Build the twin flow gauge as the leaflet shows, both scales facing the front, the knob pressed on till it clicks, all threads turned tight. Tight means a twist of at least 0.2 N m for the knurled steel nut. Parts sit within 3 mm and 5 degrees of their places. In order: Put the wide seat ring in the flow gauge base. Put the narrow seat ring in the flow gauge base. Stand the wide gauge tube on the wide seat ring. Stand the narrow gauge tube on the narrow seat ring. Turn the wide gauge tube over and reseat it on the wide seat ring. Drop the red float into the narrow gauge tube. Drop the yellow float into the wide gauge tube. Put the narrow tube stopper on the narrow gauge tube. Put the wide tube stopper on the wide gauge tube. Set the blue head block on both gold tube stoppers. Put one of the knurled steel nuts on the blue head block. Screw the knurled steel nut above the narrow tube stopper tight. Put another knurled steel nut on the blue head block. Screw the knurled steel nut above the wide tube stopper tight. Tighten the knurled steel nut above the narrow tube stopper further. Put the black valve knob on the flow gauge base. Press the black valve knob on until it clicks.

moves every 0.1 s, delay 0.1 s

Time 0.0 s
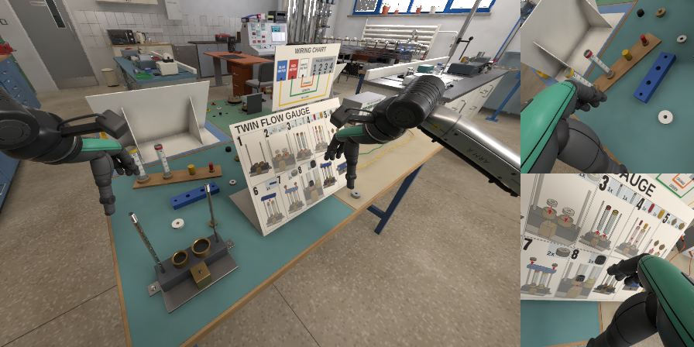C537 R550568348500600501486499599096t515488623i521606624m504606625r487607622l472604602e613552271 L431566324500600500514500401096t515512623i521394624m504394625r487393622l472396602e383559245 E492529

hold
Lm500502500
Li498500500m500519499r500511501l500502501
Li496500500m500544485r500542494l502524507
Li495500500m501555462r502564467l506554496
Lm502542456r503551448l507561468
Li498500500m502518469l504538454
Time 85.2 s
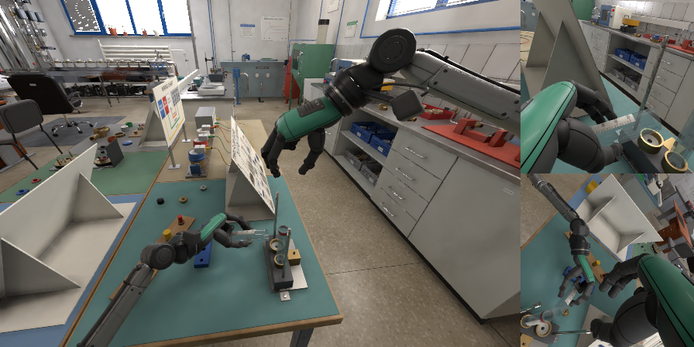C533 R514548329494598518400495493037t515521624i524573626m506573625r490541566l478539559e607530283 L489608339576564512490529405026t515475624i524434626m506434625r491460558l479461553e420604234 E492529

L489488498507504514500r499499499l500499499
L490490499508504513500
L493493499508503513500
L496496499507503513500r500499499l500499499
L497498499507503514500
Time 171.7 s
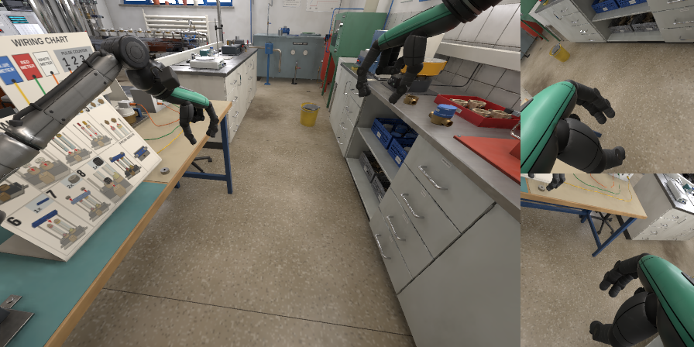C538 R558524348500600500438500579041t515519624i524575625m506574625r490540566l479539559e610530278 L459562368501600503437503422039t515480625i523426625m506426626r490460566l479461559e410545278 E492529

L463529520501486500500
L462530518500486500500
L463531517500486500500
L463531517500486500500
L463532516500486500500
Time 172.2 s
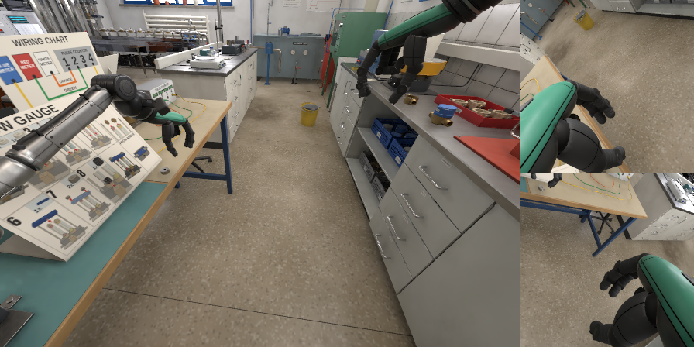C538 R558524348500600500438500579041t515519624i524575625m506574625r490540566l479539559e610530278 L439579378501600503460503409039t515480625i523426625m506426626r490460566l479461559e408550276 E492529

L464531516501486500500
L465529516501487500500
L469526514501488500500
L474523512501490500500
L483521508500493500500
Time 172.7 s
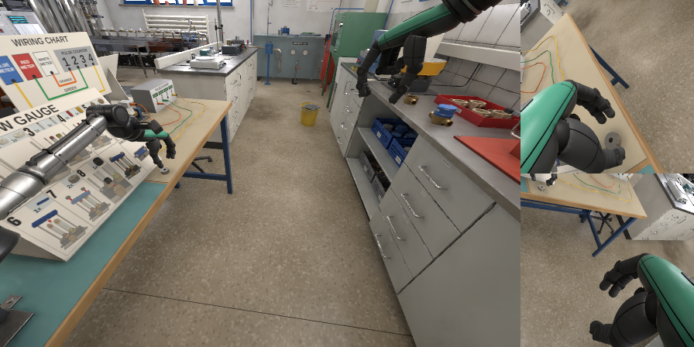C538 R558524348500600500438500579041t515519624i524575625m506574625r490540566l479539559e610530278 L420594386501600503482503402039t515480625i523426625m506426626r490460566l479461559e413552278 E492529

L490517505500496500500
L496510502
hold
hold
hold
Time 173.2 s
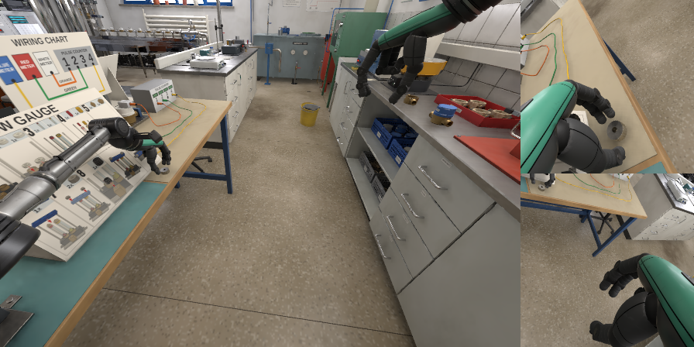C538 R558524348500600500438500579041t515519624i524575625m506574625r490540566l479539559e610530278 L416601388501600503487503401039t515480625i523426625m506426626r490460566l479461559e415552279 E492529

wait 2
L500501501
L501502502
L502503503
L502504503
L502504502
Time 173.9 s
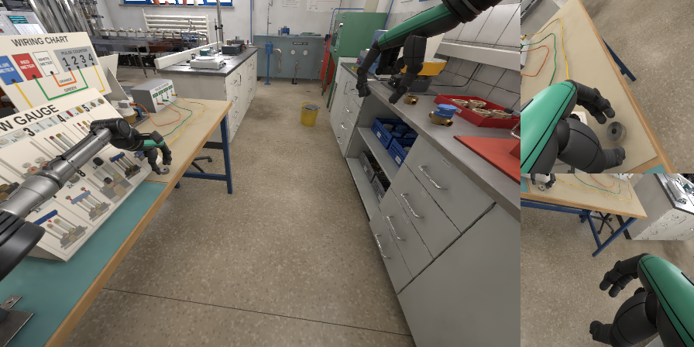C538 R558524348500600500438500579041t515519624i524575625m506574625r490540566l479539559e610530278 L416602389501600503487503401039t515480625i523426625m506426626r490460566l479461559e418551280 E492529

L500504501
L500505501
L501505501501499500500
L500505500
L499505499
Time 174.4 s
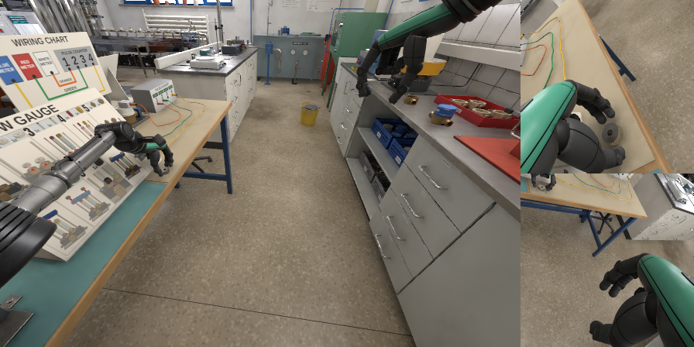C538 R558524348500600500438500579041t515519624i524575625m506574625r490540566l479539559e610530278 L417604390501600504488504401039t515480625i523426625m506426626r490460566l479461559e419552281 E492529

L500505499
L500505500
L500500500
hold
hold
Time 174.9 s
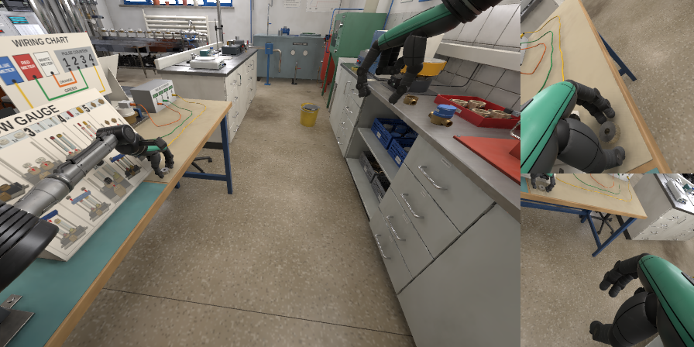C538 R558524348500600500438500579041t515519624i524575625m506574625r490540566l479539559e610530278 L417606390501600504488504401039t515480625i523426625m506426626r490460566l479461559e419552281 E492529

hold
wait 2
L500499500t499497500i500502500m500503500
L500498500t499492500i500507500m500508500
Lt500487500i500512500m500513500
Lt500491500i500509500m500505500
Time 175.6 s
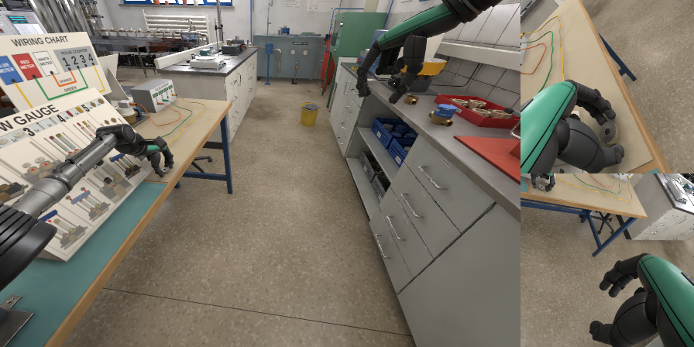C538 R558524348500600500438500579041t515519624i524575625m506574625r490540566l479539559e610530278 L417605390501600504488504401026t515474625i523433626m506433626r490460566l479461559e419552281 E492529

Lt501495498i500502499m500503498
Lt501491497i500501499m500504497r500500497l501499498
Lt501487495i499503498m499508496
Lt500489497r500500497l501499497
Lt500489497i499504499m499510497r500500497
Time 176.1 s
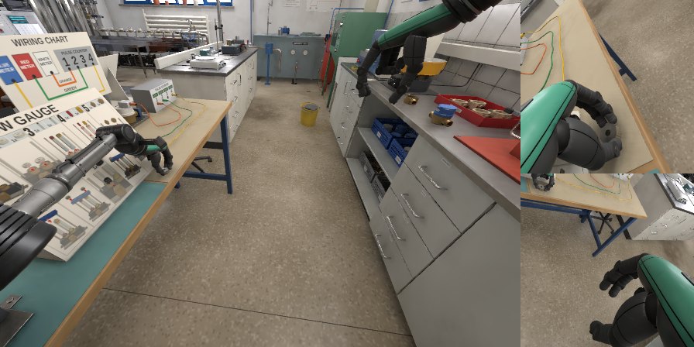C538 R558524348500600500438500579041t515519624i524575625m506574625r490540566l479539559e610530278 L417605390501600504488504401019t516469624i523437624m506434625r490460563l479460557e419552281 E492529

L500498499l500500498
L500489498t499491498i500502500m500508498r500500497l500500498
L500478497t499493498i500501500m501507498r500500497l500500498
L502465492l500499498
L503456487t499492498r499499497l500499498
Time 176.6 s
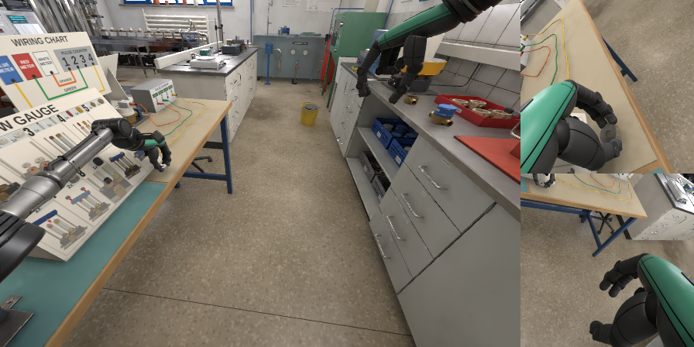C538 R558524348500600500438500579041t515519624i524575625m506574625r490540566l479539559e610530278 L417597388501600504488504401020t516470624i523437625m507434626r491460559l479460554e414552278 E492529

L503451484l500499498
L503448483499501500500t499490497i500502499m499508497l500499498
L503448483t499488497r500499499
L504448483i500503499m499509496e486482494
L504447482t500487496r500499499
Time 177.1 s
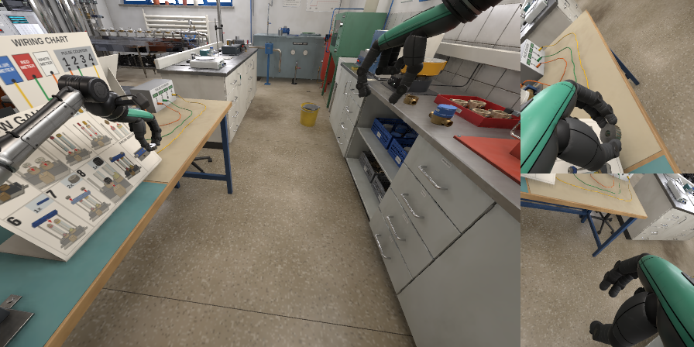C538 R558524348500600500438500579041t515519624i524575625m506574625r490540566l479539559e610530278 L419570380500600504488504401019t515470624i523438624m506434626r490458557l478458551e403546274 E492529

L504447480m500510496r500499499
L504447480t500488497
L504448479
L505449478
L505451478
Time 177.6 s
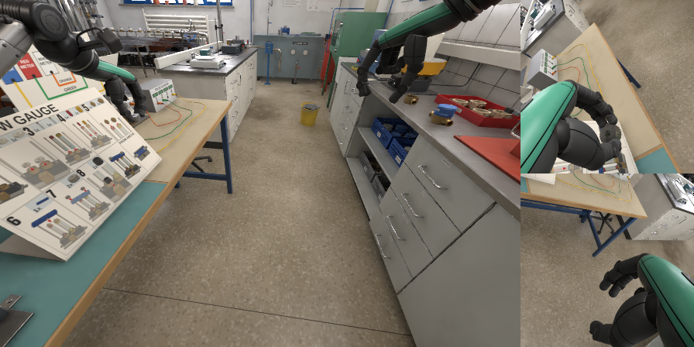C538 R558524348500600500438500579041t515519624i524575625m506574625r490540566l479539559e610530278 L421542369500600504488504401019t515470624i523438624m506434625r490458556l478458551e400536272 E492529

L504456480
L503462482
L503469485
L502476489e500486498
L501487494
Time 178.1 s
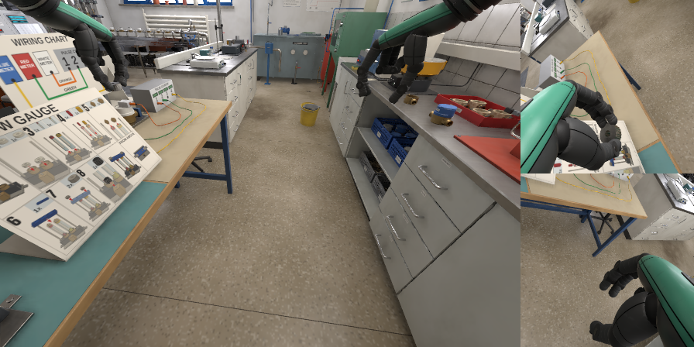C538 R558524348500600500438500579041t515519624i524575625m506574625r490540566l479539559e610530278 L423524360500600504488504401019t515470624i523438624m506434625r490458556l478458551e399528271 E492529

L500496498
hold
hold
hold
B494502496
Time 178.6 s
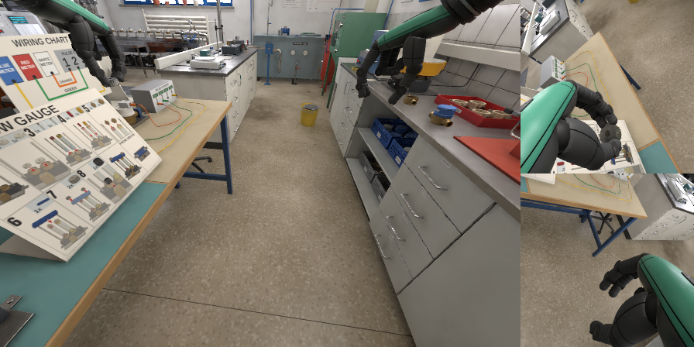C538 R558524348500600500438500579041t515519624i524575625m506574625r490540566l479539559e610530278 L423523360500600503488503401019t515470624i523438624m506434625r490458556l478458551e399528271 E492529

B485505489
B474510481
B464513473
B455517467
B448520462
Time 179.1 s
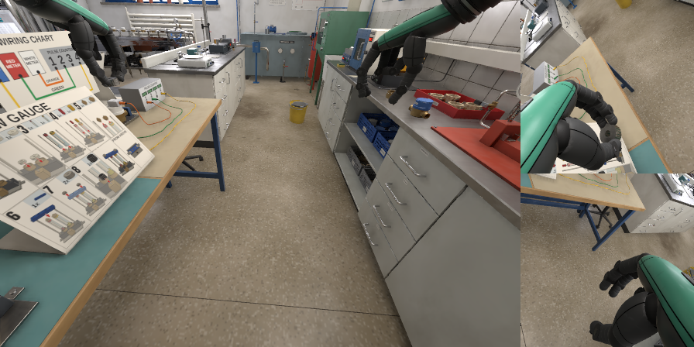C538 R558524348500600500438501579041t515519624i524575625m506574625r490540566l479539559e610530278 L423523360500600503488503401019t515470624i523438624m506434625r490458556l478458551e399527271 E492529

B443522457
B440523455
B439524454
B439524455
B442523457
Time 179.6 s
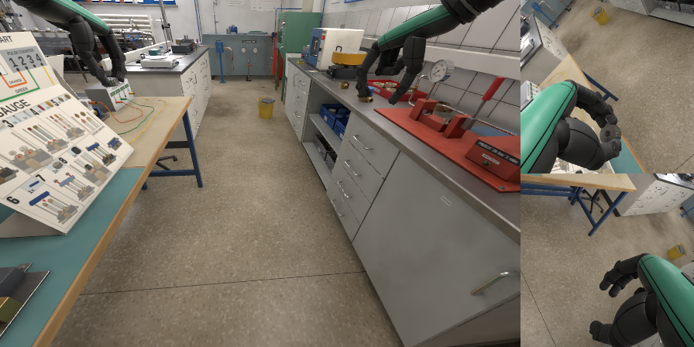C538 R558524348500600500438500579041t515519624i524575625m506574625r490540566l479539559e610530278 L423523360500600503488503401019t515470624i523438624m506434625r490458556l478458551e399528271 E492529

B447521460
B453518465
B461514471
B471510478
B482507486
